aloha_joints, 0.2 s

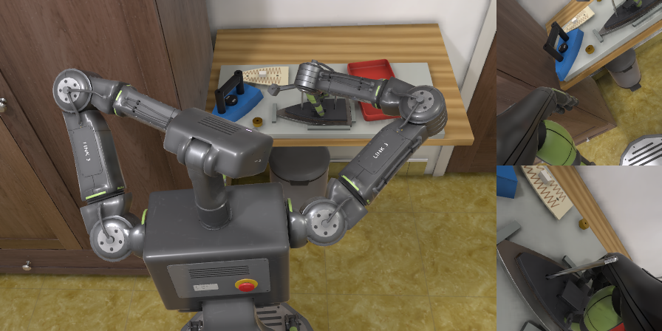R joints 130 51 -124 113 71 -75 62, 502 -285 59, -3 -28 -96, 100 -10 0, 24, tips 15 20 124, 15 74 125, 6 44 74, -10 40 66, -22 39 60. L joints 131 13 -77 130 108 -95 119, 230 -7 132, -12 0 -99, -99 0 12, 96, tips 15 12 123, 21 -106 124, 4 -106 125, -13 -107 122, -28 -104 102. Torso joints 248. Base. Camera -554 -101 1074, 64 3 -77, -4 -100 -7
[2.284, 0.229, -1.337, 2.276, 1.890, -1.658, 2.084, 1.00, 0.015, 0.012, 0.123, 0.021, -0.106, 0.124, 0.004, -0.106, 0.125, -0.013, -0.107, 0.122, -0.028, -0.104, 0.102, 2.273, 0.881, -2.170, 1.971, 1.245, -1.305, 1.086, 0.25, 0.015, 0.020, 0.124, 0.015, 0.074, 0.125, 0.006, 0.044, 0.074, -0.010, 0.040, 0.066, -0.022, 0.039, 0.060, 0.248, 0.000, 0.000, 0.000]

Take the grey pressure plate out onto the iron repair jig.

[2.284, 0.228, -1.338, 2.275, 1.890, -1.658, 2.084, 1.00, 0.015, 0.012, 0.123, 0.021, -0.106, 0.124, 0.004, -0.106, 0.125, -0.013, -0.107, 0.122, -0.028, -0.104, 0.102, 2.272, 0.883, -2.172, 1.970, 1.247, -1.304, 1.084, 0.20, 0.015, 0.025, 0.124, 0.015, 0.069, 0.125, 0.006, 0.044, 0.074, -0.010, 0.039, 0.066, -0.021, 0.039, 0.060, 0.248, 0.000, 0.000, 0.000]
